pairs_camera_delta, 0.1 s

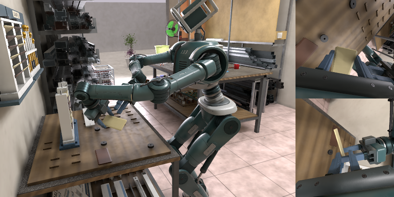R -139 51 1018, -45 76 -47, -34 -63 -70, 22. L -189 101 1009, 33 63 71, 44 -76 47, 57. Base. Camera 532, -3 -95 -30

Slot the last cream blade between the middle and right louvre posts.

R: position x=+6 y=+13 z=+2 rotation rx=+0.5 ry=-1.1 rz=+0.1 | L: position x=+0 y=+0 z=+0 grip=-12 | base forward=+0 left=+0 turn_left=+0.0
